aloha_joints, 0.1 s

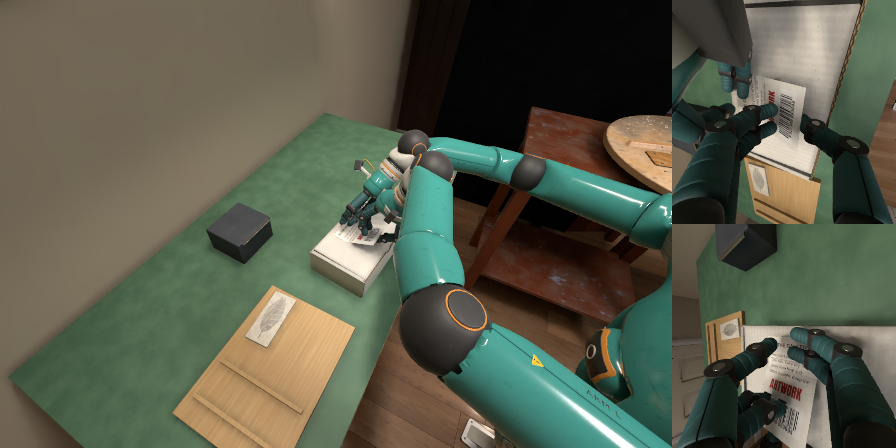R joints 93 46 -44 72 -93 64 -49, 698 -50 94, 34 60 -73, 8 -79 -61, 12, tips 0 -16 145, 12 15 147, -12 11 145. L joints 126 31 -84 76 -98 80 -103, 617 -42 103, 38 2 -93, -92 -6 -38, 18, tips 0 20 145, 12 -15 147, -12 -15 147. Torso joints 384. Base. Camera 421 409 641, 38 -57 -73, -81 -58 2
[2.204, 0.548, -1.472, 1.322, -1.710, 1.399, -1.801, 0.14, 0.000, 0.020, 0.145, 0.012, -0.015, 0.147, -0.012, -0.015, 0.147, 1.628, 0.801, -0.772, 1.258, -1.632, 1.118, -0.857, 0.09, 0.000, -0.016, 0.145, 0.012, 0.015, 0.147, -0.012, 0.011, 0.145, 0.384, 0.000, 0.000, 0.000]

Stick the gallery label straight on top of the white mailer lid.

[2.193, 0.537, -1.451, 1.281, -1.645, 1.430, -1.847, 0.14, 0.000, 0.019, 0.145, 0.012, -0.015, 0.147, -0.012, -0.014, 0.147, 1.615, 0.797, -0.774, 1.257, -1.633, 1.108, -0.859, 0.16, 0.000, -0.015, 0.145, 0.012, 0.014, 0.146, -0.012, 0.029, 0.150, 0.383, 0.000, 0.000, 0.000]
